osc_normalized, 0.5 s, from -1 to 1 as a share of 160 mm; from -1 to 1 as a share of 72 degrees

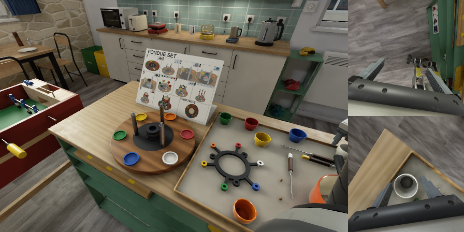R 80 -810 38, -5 -24 -97, -97 22 0, 74. L 330 330 286, 0 0 -100, 0 -100 0, 110. Base. Head -34 37. Camera 112 -49 505, 66 -45 -61, -56 -83 0

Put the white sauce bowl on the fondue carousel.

[-0.002, 0.001, -0.006, 0.000, 0.000, 0.000, 0.38, 0.000, 0.000, 0.000, 0.000, 0.000, 0.000, -1.00, 0.000, 0.000, 0.000, 0.000, 0.000]
